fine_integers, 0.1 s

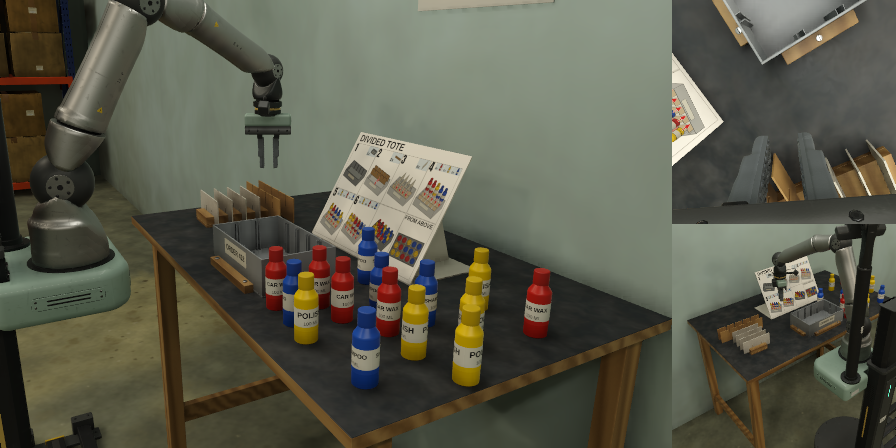R 523 87 203, 0 0 -100, -90 43 0, 22. Base. Camera -96 -1261 482, 50 82 -28, 86 -52 1
52332,8711,20307,16757,-26530,40,2154,0,0,0

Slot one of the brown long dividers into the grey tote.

54337,13634,19107,18235,-25538,43,2154,2,4,0
